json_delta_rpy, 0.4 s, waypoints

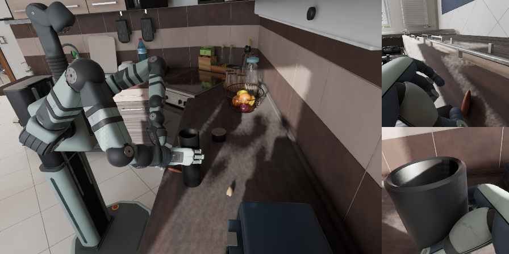R 545 -142 983, 18 83 -53, 98 -20 1, 66, tips 13 -5 105, 18 73 105, 4 75 106, -10 73 102. L 440 -88 875, 57 -18 -80, 32 95 2, 24, tips 14 -14 91, 13 -64 92, 5 -37 62, -9 -34 55. Camera 642 -738 1431, -13 86 -50, 99 11 -7

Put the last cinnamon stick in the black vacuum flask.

{"right": {"position": {"x": 0.0, "y": 0.4, "z": -1.0}, "rotation": {"roll": 0.0, "pitch": 0.3, "yaw": 0.0}, "grip": 0.63, "thumb": {"thumb_x": 0.4, "thumb_y": 24.7, "thumb_z": 2.1}, "index": {"index_x": -0.6, "index_y": -18.4, "index_z": -1.7}, "middle": {"middle_x": 0.3, "middle_y": -9.0, "middle_z": -0.6}, "ring": {"ring_x": 0.0, "ring_y": -4.6, "ring_z": -0.2}}, "left": {"position": {"x": 21.0, "y": -11.2, "z": -30.8}, "rotation": {"roll": 0.1, "pitch": -0.4, "yaw": 0.5}, "grip": 0.24, "thumb": {"thumb_x": -0.2, "thumb_y": -3.3, "thumb_z": -0.3}, "index": {"index_x": 0.2, "index_y": 4.9, "index_z": -0.6}, "middle": {"middle_x": 0.0, "middle_y": 0.0, "middle_z": 1.0}, "ring": {"ring_x": 0.0, "ring_y": 0.0, "ring_z": 1.0}}}
